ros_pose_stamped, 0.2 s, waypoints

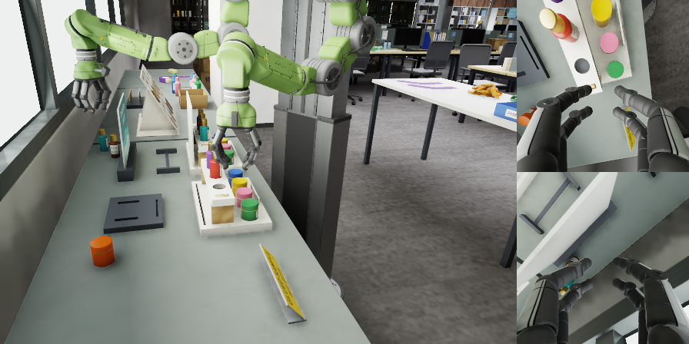R 499 -427 227, 0 1 -100, 95 32 0, 30, tips 18 -24 147, 18 23 147, -18 23 147, -18 -23 146. L 414 180 193, -1 -1 -100, -67 74 -1, 32, tips 19 24 147, 18 -24 147, -18 -24 147, -18 24 147. Base. Camera 991 823 536, -66 -64 -39, -71 71 3
right_pose: {position: {x: 0.4995, y: -0.4269, z: 0.2269}, orientation: {x: -0.585, y: -0.811, z: -0.005, w: 0.004}}
right_gripper: {position: 0.0301}
right_thumb: {thumb_x: 0.0181, thumb_y: -0.0235, thumb_z: 0.1465}
right_index: {index_x: 0.0184, index_y: 0.0226, index_z: 0.1465}
right_middle: {middle_x: -0.0184, middle_y: 0.0227, middle_z: 0.1467}
right_ring: {ring_x: -0.0184, ring_y: -0.0230, ring_z: 0.1464}
left_pose: {position: {x: 0.4140, y: 0.1802, z: 0.1933}, orientation: {x: 0.358, y: -0.934, z: 0.005, w: 0.005}}
left_gripper: {position: 0.0317}
left_thumb: {thumb_x: 0.0186, thumb_y: 0.0239, thumb_z: 0.1465}
left_index: {index_x: 0.0184, index_y: -0.0239, index_z: 0.1466}
left_middle: {middle_x: -0.0184, middle_y: -0.0236, middle_z: 0.1467}
left_ring: {ring_x: -0.0184, ring_y: 0.0240, ring_z: 0.1466}
base: {forward: 0.0000, left: 0.0000, turn_left: 0.000}

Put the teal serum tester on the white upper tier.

right_pose: {position: {x: 0.4759, y: -0.4759, z: 0.2159}, orientation: {x: -0.599, y: -0.801, z: -0.001, w: 0.002}}
right_gripper: {position: 0.0312}
right_thumb: {thumb_x: 0.0181, thumb_y: -0.0239, thumb_z: 0.1472}
right_index: {index_x: 0.0184, index_y: 0.0235, index_z: 0.1467}
right_middle: {middle_x: -0.0184, middle_y: 0.0236, middle_z: 0.1469}
right_ring: {ring_x: -0.0184, ring_y: -0.0236, ring_z: 0.1470}
left_pose: {position: {x: 0.4296, y: 0.2342, z: 0.1779}, orientation: {x: 0.358, y: -0.934, z: 0.001, w: 0.001}}
left_gripper: {position: 0.0315}
left_thumb: {thumb_x: 0.0187, thumb_y: 0.0239, thumb_z: 0.1465}
left_index: {index_x: 0.0184, index_y: -0.0237, index_z: 0.1465}
left_middle: {middle_x: -0.0184, middle_y: -0.0237, middle_z: 0.1467}
left_ring: {ring_x: -0.0184, ring_y: 0.0236, ring_z: 0.1465}
base: {forward: 0.0000, left: -0.0001, turn_left: 0.000}
